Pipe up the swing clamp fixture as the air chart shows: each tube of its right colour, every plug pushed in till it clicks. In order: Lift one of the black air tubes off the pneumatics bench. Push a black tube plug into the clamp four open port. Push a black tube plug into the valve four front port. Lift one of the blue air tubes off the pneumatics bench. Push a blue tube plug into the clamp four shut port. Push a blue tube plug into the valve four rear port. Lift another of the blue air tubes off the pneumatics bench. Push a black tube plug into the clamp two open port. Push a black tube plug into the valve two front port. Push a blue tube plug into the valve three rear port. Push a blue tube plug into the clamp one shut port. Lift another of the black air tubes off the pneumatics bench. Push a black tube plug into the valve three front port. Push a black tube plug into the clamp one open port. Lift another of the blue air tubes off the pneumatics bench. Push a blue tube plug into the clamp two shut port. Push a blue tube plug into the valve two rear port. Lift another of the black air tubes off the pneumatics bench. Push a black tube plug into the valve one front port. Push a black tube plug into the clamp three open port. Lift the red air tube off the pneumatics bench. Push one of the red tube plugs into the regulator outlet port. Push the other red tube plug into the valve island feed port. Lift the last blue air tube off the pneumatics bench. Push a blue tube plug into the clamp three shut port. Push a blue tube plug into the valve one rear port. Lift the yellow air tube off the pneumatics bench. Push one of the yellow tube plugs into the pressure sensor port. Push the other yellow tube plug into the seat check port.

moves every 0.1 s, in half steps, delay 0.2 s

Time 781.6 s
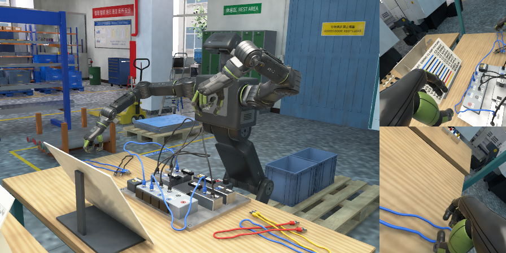C513 R378638678500600500428500431012t517528606i518566608m506543575r490540566l478539560e433565757 L516551530498597524600500507033t515477625i523429626m507429625r490459566l478461559e590530568

R492552488
R494556489
R498548495
R499534497500500500500
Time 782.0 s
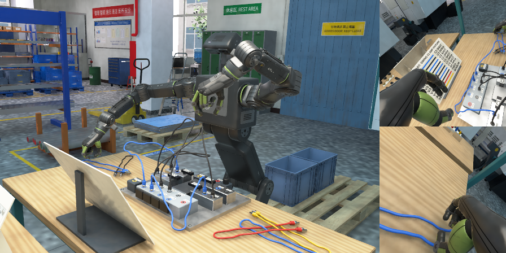C513 R376648675500600500428500430012t517528606i518566608m506543575r490540566l478539560e432570751 L516551530498597524600500507033t515477625i523429626m507429625r490459566l478461559e590530568

R500516500
hold
hold
hold
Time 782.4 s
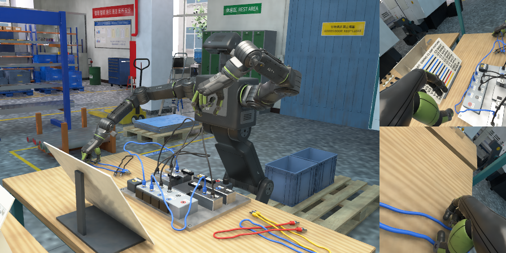C513 R376653675500600500428500430012t517528606i518566608m506543575r490540566l478539560e431572749 L516551530498597524600500507033t515477625i523429626m507429625r490459566l478461559e590530568

hold
R502498501
R502500501
hold
R502500501
R502500501
